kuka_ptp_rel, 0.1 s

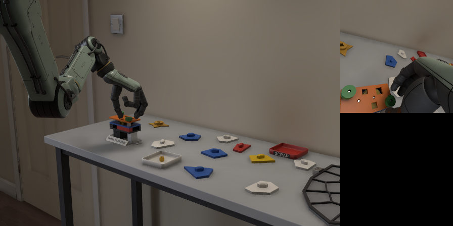R joints -35 24 89 -37 -101 66, 620 230 112, 0 0 -100, 73 -68 0, 36, tips 20 29 149, 31 83 150, 8 84 149, -14 49 80. Torso joints 680. Camera -401 -961 499, 70 68 -24, 69 -72 -1

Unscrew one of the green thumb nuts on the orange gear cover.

PTP_REL {A1 0.04, A2 -0.04, A3 -0.37, A4 0.06, A5 0.34, A6 0.22}
GRIP(35.7)
